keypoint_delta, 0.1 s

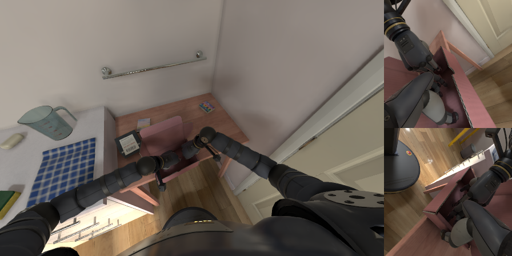R -3 653 333, 5 91 42, -85 26 -47, 11, tips 15 28 123, 15 65 125, 6 43 70, -10 41 62, -21 39 56. L -110 675 278, -13 97 21, -84 0 -54, 46, tips 12 -6 124, 13 -90 125, 6 -44 72, -10 -41 64, -21 -39 59. Base. Head -10 52. Camera 691, 0 79 62, 100 0 0

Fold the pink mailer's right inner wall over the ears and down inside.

R495502501496501498504499502t500500500i501496499m500500500r500500500l500500500 L492517500506501502499500496t503500500i501502501m500500500r500500499l500500500 B500500500
